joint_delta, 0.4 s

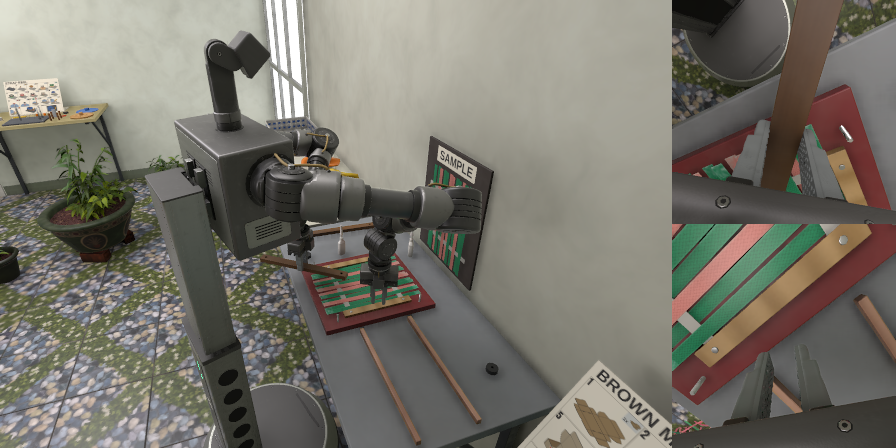R joints 81 34 -123 126 -62 -27 -49, 346 -244 93, 0 0 -100, 72 -69 0, 21. L joints 78 -8 -124 126 -70 -28 167, 247 54 92, 0 0 -100, 82 57 0, 27. Torso joints 931. Base. Camera -263 -936 908, 48 72 -51, 82 -57 -3

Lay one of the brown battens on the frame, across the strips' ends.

R499505499501502498495500 L500496501499498502504491 B500500471
